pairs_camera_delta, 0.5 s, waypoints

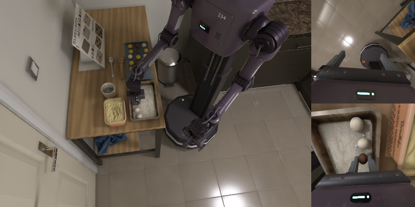R -124 -8 1351, -1 48 88, -99 11 -7, 27. L 199 212 1131, 0 49 87, -68 -64 36, 110. Base. Camera 2014, 1 -49 -87

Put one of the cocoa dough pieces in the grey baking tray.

R: position x=-1 y=+8 z=+17 rotation rx=-0.1 ry=+0.0 rz=+0.0 grip=+15 | L: position x=+0 y=-1 z=+0 rotation rx=-0.1 ry=-0.1 rz=+0.0 | base forward=+0 left=+0 turn_left=+0.0
